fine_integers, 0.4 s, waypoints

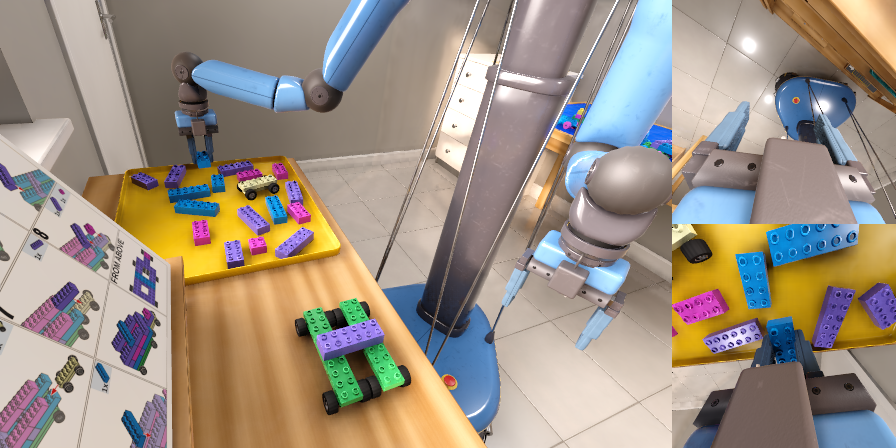R 387 -594 59, 1 0 -100, 94 -35 1, 31. L 295 261 94, 0 0 -100, 0 -100 0, 94. Base. Camera 773 262 472, -61 -55 -57, -70 71 7
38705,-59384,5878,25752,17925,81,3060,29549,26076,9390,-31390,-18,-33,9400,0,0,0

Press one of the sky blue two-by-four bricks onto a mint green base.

42530,-43797,7384,25863,17819,73,67,29565,26113,9372,-31396,-17,-31,9400,10,12,2
